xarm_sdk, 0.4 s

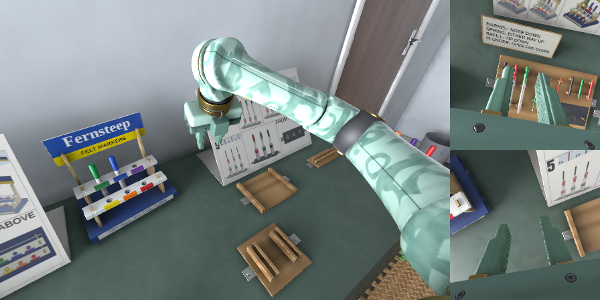R 573 -249 195, 35 -5 -94, -16 -99 0, 36. L 416 443 242, 42 0 -91, 0 -100 0, 26. Base. Head -33 37. Camera 200 -48 482, 67 -44 -60, -55 -84 0
right.set_servo_cartesian([573.5, -248.6, 195.1, -179.8, -20.4, -9.2])
right.set_gripper_position(276)
left.set_servo_cartesian([416.1, 443.0, 242.2, 179.9, -24.8, 0.0])
left.set_gripper_position(202)
base.move(0.0, 0.0, 0.0)
head.move(-33.4, 36.6)

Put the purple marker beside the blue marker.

right.set_servo_cartesian([523.5, -346.1, 192.9, -179.9, -19.7, -16.6])
left.set_servo_cartesian([415.9, 443.3, 242.2, 180.0, -24.8, 0.1])
base.move(0.1, 0.0, 0.0)
head.move(-33.2, 36.6)
